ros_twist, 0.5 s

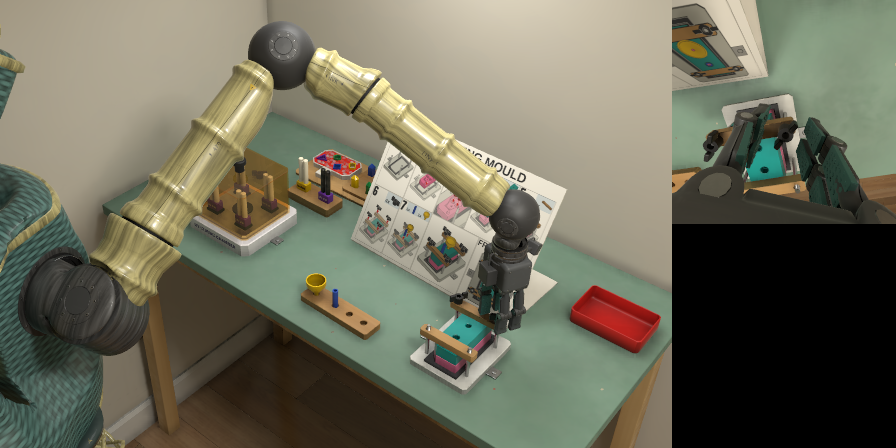R 542 -752 101, 0 0 -100, -64 -77 0, 46. Base. Camera -669 -1052 1230, 70 38 -60, 47 -88 0

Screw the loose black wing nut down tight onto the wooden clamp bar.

twist: {linear: {x: 0.000, y: 0.000, z: 0.002}, angular: {x: 0.00, y: 0.00, z: 2.18}}
gripper: {position: 0.046}
cmd_vel: {linear: {x: 0.000, y: 0.000}, angular: {z: -0.002}}
